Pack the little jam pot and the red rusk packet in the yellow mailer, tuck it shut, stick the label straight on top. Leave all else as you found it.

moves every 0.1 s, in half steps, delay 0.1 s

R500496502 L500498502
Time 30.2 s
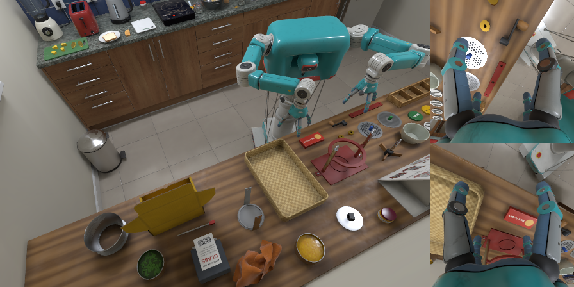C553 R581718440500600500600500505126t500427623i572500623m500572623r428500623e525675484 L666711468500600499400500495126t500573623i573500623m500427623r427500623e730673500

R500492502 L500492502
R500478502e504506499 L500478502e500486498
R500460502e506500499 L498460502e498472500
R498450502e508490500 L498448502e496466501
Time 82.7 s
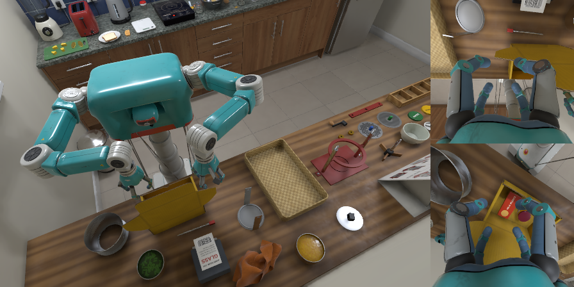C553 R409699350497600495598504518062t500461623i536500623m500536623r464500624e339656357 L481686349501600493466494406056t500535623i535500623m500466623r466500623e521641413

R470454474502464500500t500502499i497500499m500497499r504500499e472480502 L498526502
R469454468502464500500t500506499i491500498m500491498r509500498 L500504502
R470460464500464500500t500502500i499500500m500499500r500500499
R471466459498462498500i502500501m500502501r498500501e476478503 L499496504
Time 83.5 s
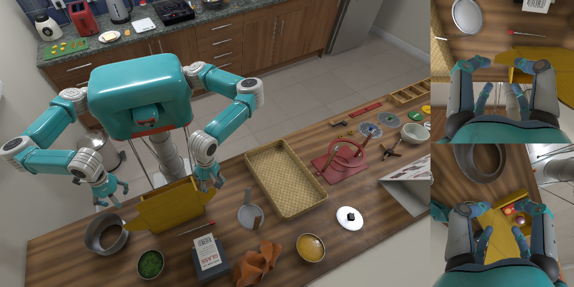C553 R397686330501600496572502570056t500465623i534500623m500535623r466500623e330648358 L481690349501600493466494406056t500535623i535500623m500466623r466500623e521643413

R500504445498462498500
R518506449498462498500
R535508462498462500500
R546510474498464500500
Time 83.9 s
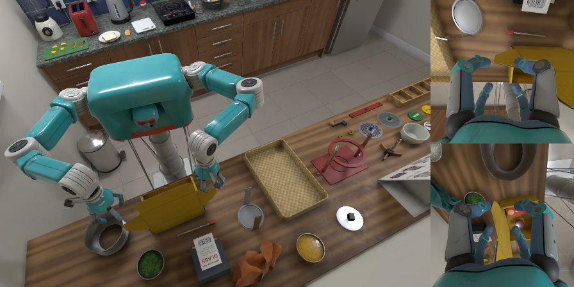C553 R402689319503600495549503587056t500465623i534500623m500535623r465500623e337650358 L481690349501600493466494406056t500535623i535500623m500466623r466500623e521643413

R541508483498472498500
R531506491498480498500
R516502497498488498500
R504498501
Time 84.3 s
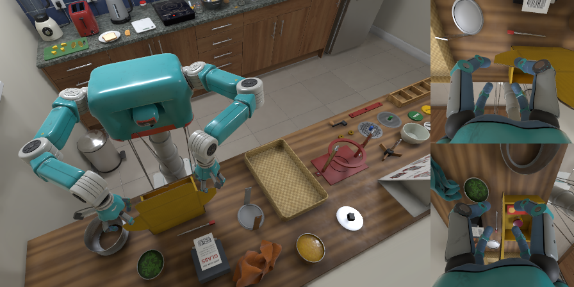C553 R407690317504600495537503593056t500465623i534500623m500535623r465500623e345651358 L481690349501600493466494406056t500535623i535500623m500466623r466500623e521643413

hold
hold
hold
hold
R498508502498506500500t500505500i495500500m500495500r505500500 L497508503500502500500t500494500i495500500m500505500r505500500
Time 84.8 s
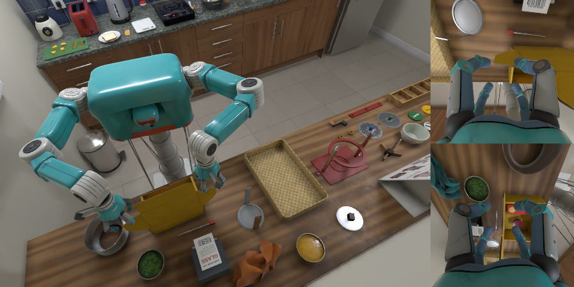C553 R407690317504600495537503593056t500465623i534500623m500535623r465500623e345651358 L481690349501600493466494406056t500535623i535500623m500466623r466500623e521643413

R499520504498510500500 L495520503498506500500
R497530505498510498500t500505500i495500500m500494500r505500500 L493530504498508498500t500494500m500505500
R499536504498508498500t500505500i495500500m500494500r505500500 L495536503498506498500t500494500i495500500m500505500r505500500
R498536502t500505500i495500500m500494500r505500500 L497538503t500494500i495500500m500505500r505500500
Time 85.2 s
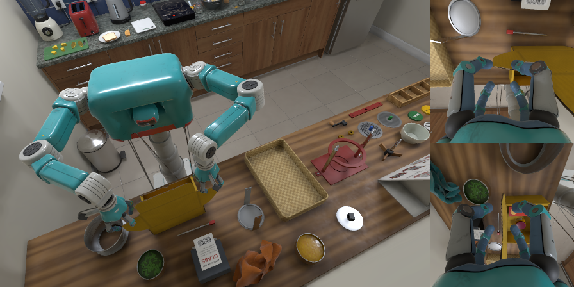C553 R407698317504600493544505590043t500472623i528500623m500528623r471500623e343654357 L480698350502600492461493408042t500527623i529500623m500472623r471500623e522646412

R500534502500502500500t500505500i495500500m500494500r505500500 L500534502t500494500m500505500r505500500
R500526502t500505500i495500500m500494500r505500500 L498526502t500494500i495500500m500505500r505500500
R498518502t500505500i495500500m500494500r505500500 L498518502t500494500i495500500m500505500r505500500
R498508502t500505500i495500500m500494500r505500500 L498508502t500494500m500505500r505500500
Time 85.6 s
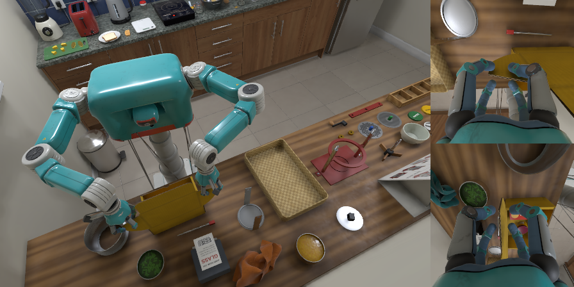C553 R407703317504600493544505590032t500477623i524500623m500522624r476500623e342658357 L480703349502600491461493408031t500521623i524500623m500476623r476500623e523649412

Rt500505500i495500500m500494500r505500500 Lt500494500i495500500m500505500r505500500
Rt500505500i495500500m500494500r505500500 L500498502i495500500m500505500r505500500
Rt500505500i494500500m500494500r505500500 Lt500500499i495500500m500505500r505500500
Rt500505500i494500500m500494500r506500500 Li495500500m500505500r505500500
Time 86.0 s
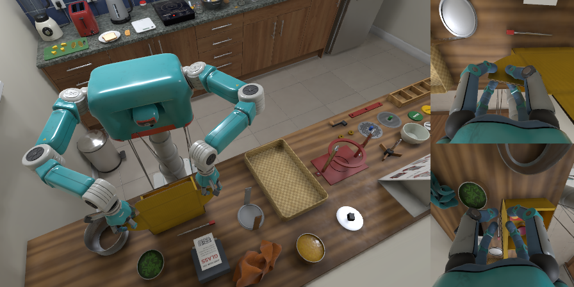C553 R407704317504600493544505590019t500483623i518500623m500516624r481500623e342658357 L480704349502600491461493408021t500516624i519500623m500482623r482500623e523650412

Rt500505500i494500500m500494500r506500500 Li495500500m500505500r505500500
Rt500505500i494500500m500494500r506500500 Lt500501500i495500500m500505500r505500500
Rt500505500i494500500m500493500r506500500 Li495500500m500506500r505500500
Rt500505500i494500500m500495499r506500500 Li494500500m500506500r505500500
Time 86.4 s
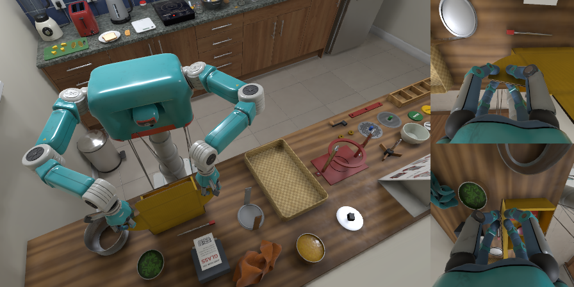C553 R407704317504600493544505590008t500489624i511500624m500510625r489500624e342658357 L480704349502600492461493408016t500518623i514500624m500488624r487500623e523650412

Rt500500499i494500500m500499499r506500500 Li499500500m500506500r506500500
Ri493500499m500499498r506500499 Lm500506499r506500499
Rt500505498i495500497m500492496r505500497 Li501500499m500506499r506500499
Rt500510496i490500493m500485493r510500493 Lm500506499r506500499
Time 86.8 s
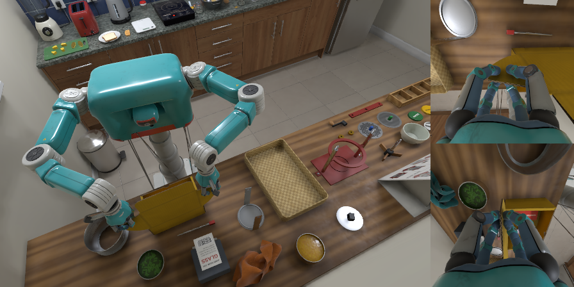C553 R407704317504600493544505590008t500489623i508500625m500510624r491500624e342658357 L480704349502600492461493408012t500518623i514500624m500492624r492500623e523650412

Rt500514493i484500489m500480489r516500489 Lt500497499i494500497m500505497r504500497
R499496504500504500500i483500489m500480489r517500489 L499496504500496500500t500493497i488500495m500510493r510500494
R497496507500514500500e496492501 L495496507500488500500t500490495i483500491m500516489r515500490
R498496511500522498500 L492496512500478500500t500491496i483500491m500517489r516500490
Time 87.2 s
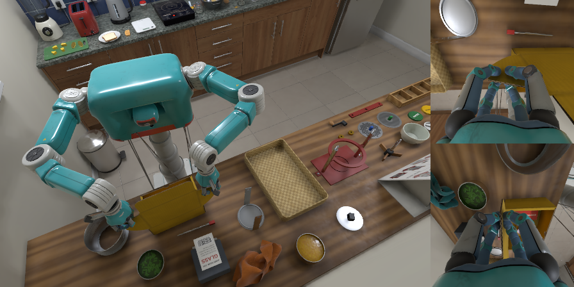C553 R407704318504600493548505588004t500491623i507500623m500508624r492500623e342658357 L480704350502600492465493407006t500513621i511500622m500494623r493500623e523649412

R497496517500530498500 L491496514498468500500t500494497
R496498519500536500500 L489498515498464500500i484500491
R498498521500536500500 L487496515500464502500t500496498
R502498520500536498500 L487496515500462502500
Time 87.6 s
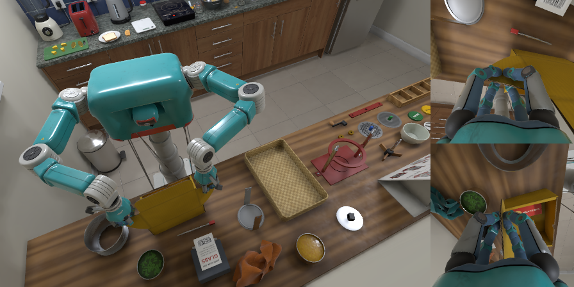C553 R406704321502600492568504573004t500491623i507500623m500508624r492500623e340657357 L478704353503600492490493401004t500511620i510500622m500494623r494500623e523649413

R502496520500538498500 L485496516498462500500
R502496520502538498500 L483496514498462500500
R504496520502536498500 L482496512500462502500e491490494
R506496519500536498500 L482496510500462502500
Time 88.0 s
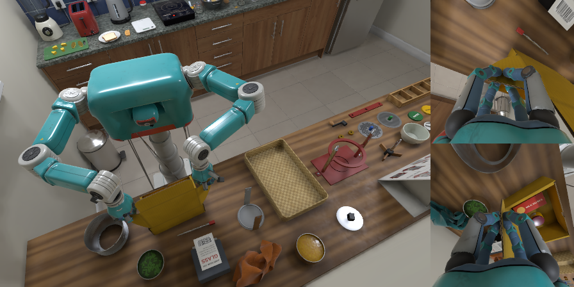C553 R407704325501600492587503549003t500491623i507500623m500508624r492500623e339658357 L475704356505600493522492403004t500511620i510500622m500494623r494500623e522647412

R508496519500536500500 L481496508498462500500i484499490
R508496519500536500500e508496500 L481496508498464500500i484499490
R510496518500536498500e508494500 L481496506498464500500i484499490
R510496518500536498500e510498500 L481496506500462500500i484499491
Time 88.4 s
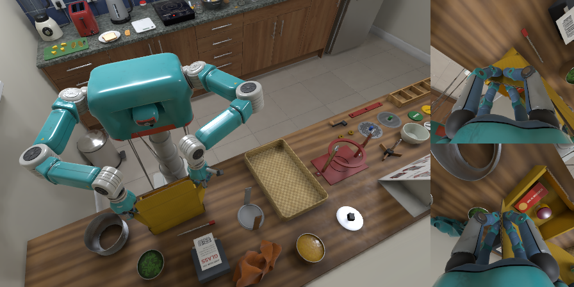C553 R408704328500600491597502523003t500491623i507500623m500508624r492500623e340657357 L471704357506600494548492413004t500511621i510500622m500494623r494500623e520646411

R510498518500536498500e508502500 L481496506500462502500i484499491
R512498518500536498500e508500500 L480496504498462502500i484499491
R512498518500536498500e509496502 L480496504498462500500i484499490
R512498518497536497500e508500500 L480498502496464499500i484499490
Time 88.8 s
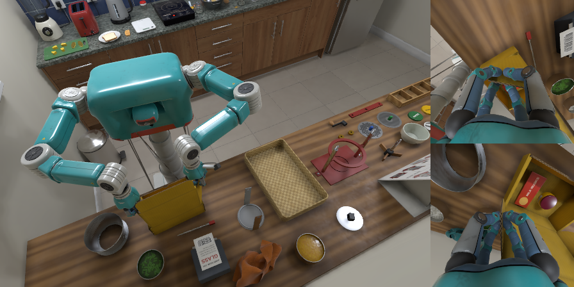C553 R411704331499600491600501499003t500491623i507500623m500508624r492500623e342657357 L468704358506600495569492428004t500511621i510500622m500494623r494500623e518645409

R510500516497536497500e506506499 L478498503496464499500i484499490
R512500516495536495500e504504499 L478498503494464499500t500497498i484499490
R512502520495536495500e506498501 L478500505492464500500i484499490
R509506523491534494500e496504499 L479504509487464499500t500496498i484499491
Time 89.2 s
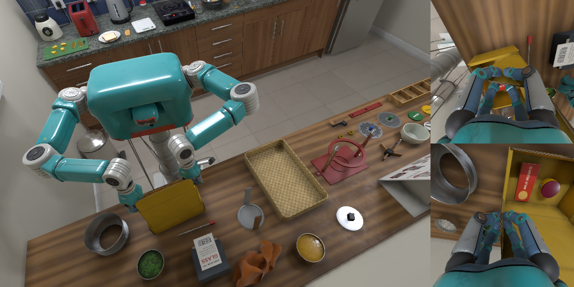C553 R413705335499599488595497468003t500491623i507500623m500508624r492500623e343657357 L463705359509599491587488453005t500512621i510500622m500494623r494500623e515645407

R505510525483530489500e485508497 L478508513483468497500i484499491
R502514528479524486500 L477512517478474494500i484499491
R498518529477520487500 L478516521474478491500i484499491m501517489
R496522529472514485500 L481520525469482490500i484499490m501517489
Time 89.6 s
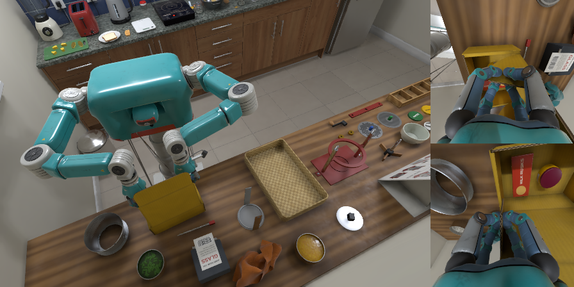C553 R414708340504596473588484455003t500491623i507500623m500507624r492500623e339659357 L459708361515597479593479471005t500512621i510500622m500494623r494500623e514644406

R494528530468508486500 L484524528467490489500i484499490m501517489
R491530526466502487500 L485528528468496486500i485499491m501517489
R491532526466498487500 L489530527468500484500i485499491m501517489
R491534524465496489500 L491534524468502482500i484499490
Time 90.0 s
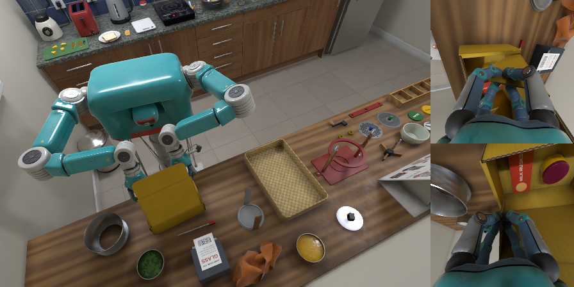C553 R412715346514584448583461460002t500491623i507500623m500507624r491500623e335663357 L456715367527585454591462483004t500512621i510500622m500494623r494500623e510645404

R490536521465494491500 L492536522468504482500i484498490e485578477
R492532518470494492500e500520500 L494532520470504484500t500497498i485498490m501517488e494610483
R495526513476496495500e506520501 L497524515477504489500i485498490m501517488e492594493
R498514509483498497500 L498512509486502493500i485498491m501517489e495552497
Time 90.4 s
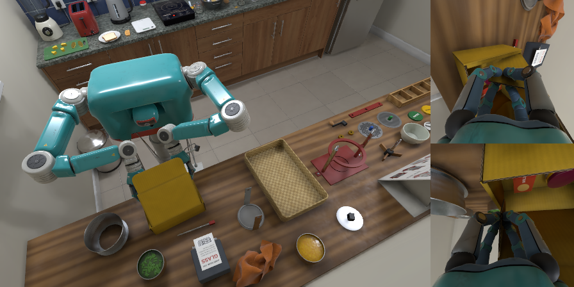C553 R411721348520572433582450470002t500491623i507500623m500507624r491500623e335668357 L455721370532572438587451489004t500512621i510500622m500494623r494500623e507663400

Rt500511494i484499490m499483490r517499490 Li485498491m501517489e496522499
Ri484499490m499483489r517499489 Li485498491m501517489
Ri484499490m499483489r517499489 L500498502i485498491m501517489
Ri484499490m499483489r517499489 Li485498491m501517489
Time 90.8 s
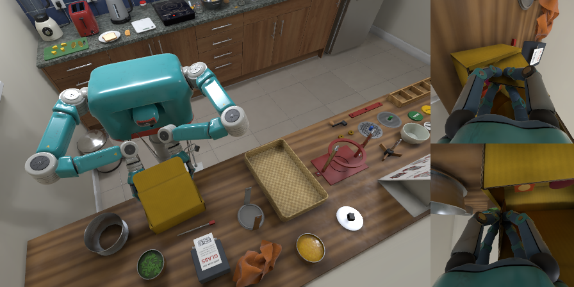C553 R410721349520569431581449472003t500491623i507500623m500507624r491500623e335669357 L455722370533570437586450490005t500512620i510500622m500494623r494500622e507665400

Ri484499490m499483490r517499490 Lt500497499i485498491m501517489
Rt500506497i492499495m499491495r509499495 Li485498491m501517488
R499498504t500500499i499500500m500499500r501500500 Li485498491m501517488
R496496511502498502500t500498500i502500500m500501500r499500500 Li485498491m501517488
R492492518507496503500t500497500i503500500m500502500r497500500 Li485498491m501517488
R487488525511494506500t500497500i504500499m500503499r497500499 Li485498491m501517488
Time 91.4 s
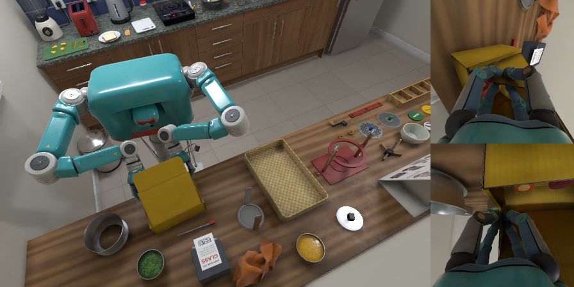C553 R410721351521571433582450472007t500488623i509500623m500509624r489500624e334669357 L455722370533570437586450490005t500512621i510500622m500494622r494500622e507665400

R482484532520494508500t500492500i509500500m500510499r493500499 Li485498491m501517488
R481484535527494511500t500483499i516500500m500517499r484500498 Li485498491m501517488
R482484532531494512500t500475499i523500501m500524500r474500498 Li485498491m501518488
R484486528531496512500t500483500i519500500m500519500r474500497 Li485498491m501518488
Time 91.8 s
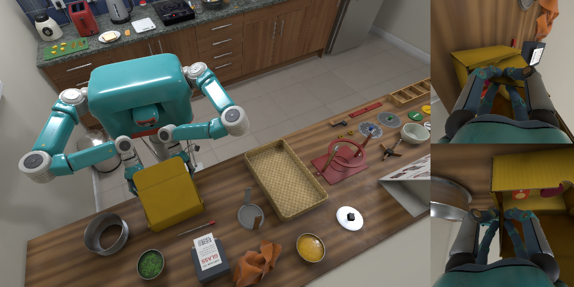C553 R406719357519582446586460469028t500477623i519500623m500519623r479500623e330665357 L455721370533570437586450490005t500512621i510500622m500494622r494500622e507665400

R485488524527496511500t500492500r487500500 Li485498491m501518488
R482490510520494508500r498500501 Li485498491m501518488
R474492493511494504500t500501500i502500500r504500502 Li485498491m501518488
R458492476509496502500r504500501 Li485498491m501518488
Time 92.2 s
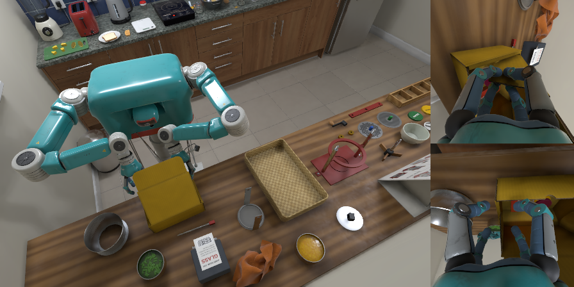C553 R402717360515592463590472466056t500465623i534500623m500534623r463500623e325663357 L455721370533570437586450490005t500512621i510500622m500494622r494500622e507665400

R439490464509498504500 Li485498491m501518488
R430482458509500504500e420476519 Li485498491m501518488
R430472460509500504500e423470525 Li485498491m501518488
R449450472509498504500e449464521 Li485498491m501518488
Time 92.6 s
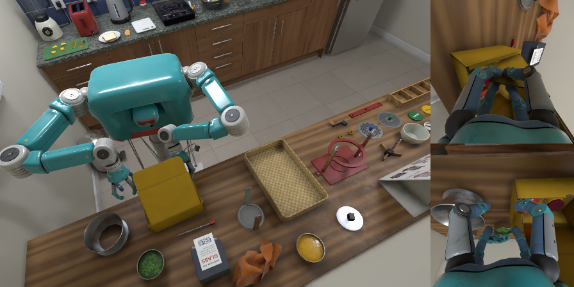C553 R389715353513594469591476465056t500465623i535500623m500535623r465500623e309658362 L455721370533570437586450490005t500512621i510500622m500494622r494500622e507665400

R480424492e482456512 Li485498491m502518488
R506406507503498503500e511446504 Li485498491m502518488
R521402512503496503500 Li485498491m502518488
R538412506504496501500 Li485498491m502518488
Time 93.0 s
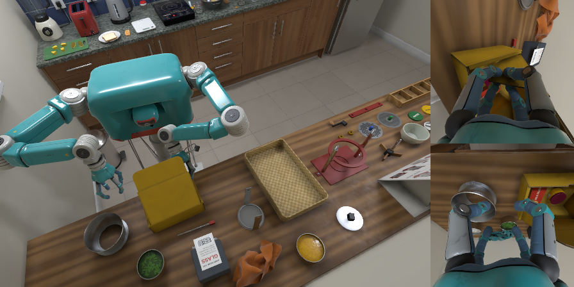C553 R386698352511596473592480466056t500465623i535500623m500535623r465500623e308647363 L455722370533570437586450490005t500512621i510500622m500494622r494500622e507665400

R561432499504496501500 Li485498491m502518488
R580448493 Li485498491m502518488
R592462489500498502500 Li485498491m502518488
R594474488502498502500 Li485498491m502518488
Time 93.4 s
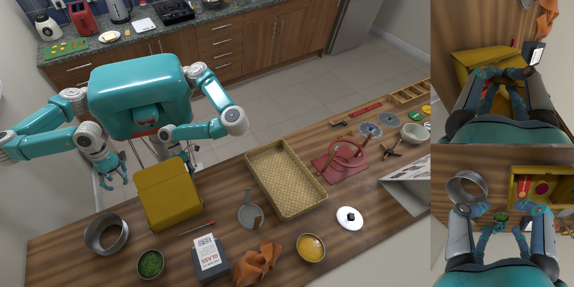C553 R400684351511596476593482468056t500465623i535500623m500535623r465500623e326642360 L455722370533570437586450490005t500512621i510500622m500494622r494500622e507665400

R594484490502498500500 Li485498491m502518488
R597492494500498500500 Li485498491m502518488
R597498496500498500500 Li485498491m502518488
R585500496500498500500e583496513 Li485498491m502518488
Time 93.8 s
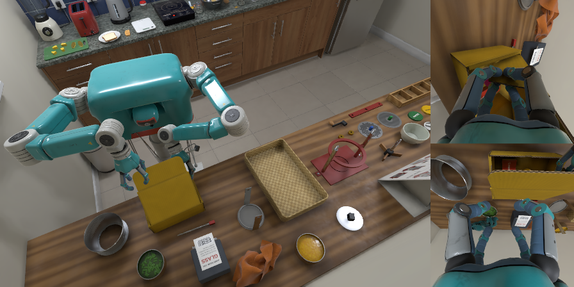C553 R424682349510597478594483469056t500465623i535500623m500535623r465500623e347641360 L455722370533570437586450490005t500512621i510500622m500494622r494500622e507665400

R567500496e565496515 Li485498491m502518487
R541498499 Lt501498499i485498491m502518487
R516500501 Li485498491m502518487
Li485498491m502518488
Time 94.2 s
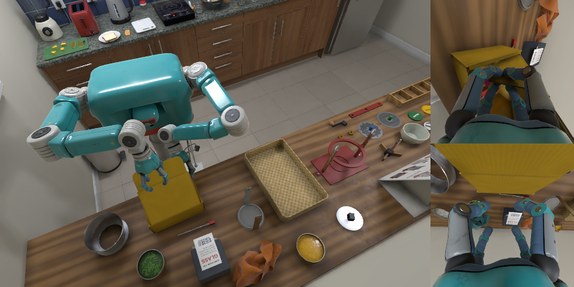C553 R434682348510597478594483470056t500465623i535500623m500535623r465500623e357641362 L455722370533570437586450490005t500512621i510500622m500494622r494500622e507665400

Li485498491m502518488
Li485498491m502518487
Li485498491m502518487
Li485498491m502519487
R498496500 Lt501498499i485498491m502519487
Lt501498499i485498491m502519487
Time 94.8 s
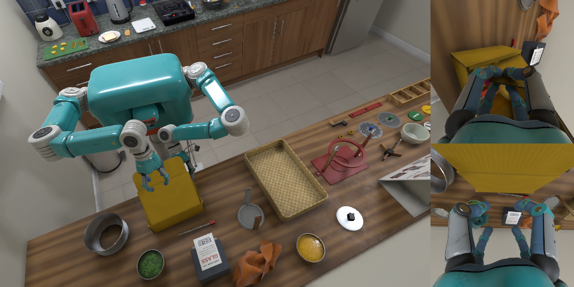C553 R434682348511597478594483470056t500465623i535500623m500535623r465500623e357641362 L455722370533570437586450490005t500512621i510500622m500494622r494500622e507665400

Lt501498499i485498491m502519487
Lt501498499i485498491m502519487
Lt501498499i485498491m502519487
Rt500499500i501500500 Lt501498499i485498491m502519487
Rt500489502i511500502m500511502r489500502 Lt501498499i485498491m502519487
Rt500464499i536500499m500536499r464500499 Lt501498499i485498491m502519487
Rt500445488i556500488m500556488r445500488 Li485499491m502519487
Rt500445478i559500475m500559475r442500475 Li485499491m502519487
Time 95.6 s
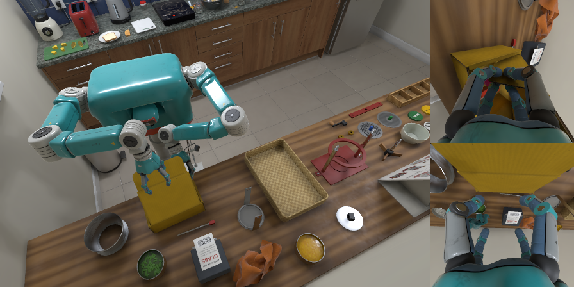C553 R434682348511597478594483470117t500434623i564500624m500564624r436500624e357641362 L455722370533570437586450490005t500512621i510500622m500494622r494500622e507665400

Rt500461475i541500474m500541474r459500474 Li485499491m502519487
Rt500481483 Li485499491m502519487
Lm500518487r514500490
hold
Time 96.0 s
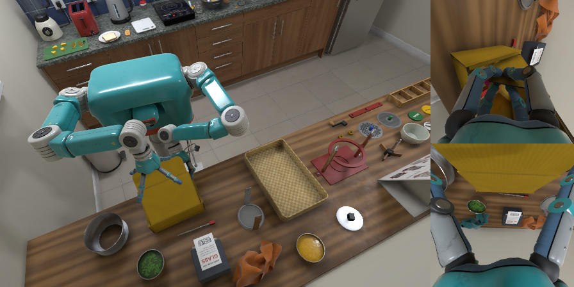C553 R434682348511597478594483470126t500396600i602500603m500602603r398500603e357641362 L455722370533570437586450490005t500512621i510500622m500494622r494500622e507665400

Li488500494m500514491r510500493
R500508500 Lt500499500i496500498m500504497r503500498
R500522500500502500500 Lt500501500i501500500m500498500r498500501
R500534500500504500500 Lt500502500i502500500m500496500r497500501
R500542498500504500500 L498498502t500504500i503500500m500495500r495500500
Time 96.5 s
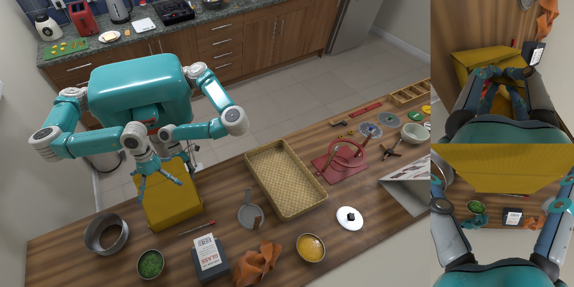C553 R434686347510597478593483469126t500396600i602500603m500602603r398500603e357643362 L455722370533570437586450490007t500513621i511500622m500492622r492500623e507665400

R500538498500504500500 L494494511504502499500t500505500i504500500m500495500r495500500
R498526500 L489490523510504500500t500509501i510500500m500487500r487500500
R498514502i504500495 L484486532517504504500t500506502i510500500m500489501
R499504504i504500495 L481484537524506509500t500503502i510500500
